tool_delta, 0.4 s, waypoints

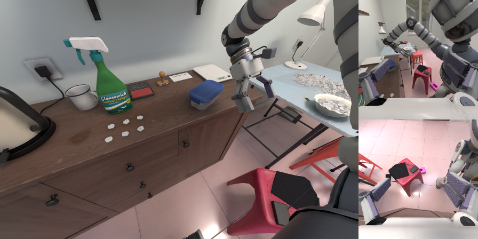R 259 239 302, 40 67 -63, -85 2 -52, 120. L -220 16 99, 98 8 16, 16 0 -99, 120. Camera 348, 0 72 70, 100 0 0

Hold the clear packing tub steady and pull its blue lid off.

R437507432551482422500 L500500500500500500500
